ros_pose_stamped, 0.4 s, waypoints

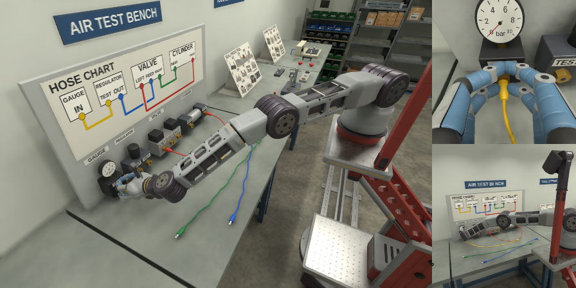R 902 589 931, 91 0 -42, -1 -100 -1, 0, tips 18 -4 145, 18 5 145, -18 11 146, -18 -13 145. Camera 333 947 1556, 37 -71 -60, -88 -47 0
pose: {position: {x: 0.9017, y: 0.5890, z: 0.9314}, orientation: {x: -0.843, y: 0.006, z: -0.537, w: 0.003}}
gripper: {position: 0.0000}
thumb: {thumb_x: 0.0182, thumb_y: -0.0038, thumb_z: 0.1452}
index: {index_x: 0.0184, index_y: 0.0054, index_z: 0.1454}
middle: {middle_x: -0.0184, middle_y: 0.0109, middle_z: 0.1457}
ring: {ring_x: -0.0184, ring_y: -0.0131, ring_z: 0.1450}

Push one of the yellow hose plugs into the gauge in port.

pose: {position: {x: 0.9012, y: 0.5874, z: 0.9292}, orientation: {x: -0.847, y: 0.006, z: -0.532, w: 0.000}}
gripper: {position: 0.0125}
thumb: {thumb_x: 0.0182, thumb_y: -0.0211, thumb_z: 0.1462}
index: {index_x: 0.0184, index_y: 0.0204, index_z: 0.1464}
middle: {middle_x: -0.0184, middle_y: 0.0211, middle_z: 0.1458}
ring: {ring_x: -0.0184, ring_y: -0.0211, ring_z: 0.1460}
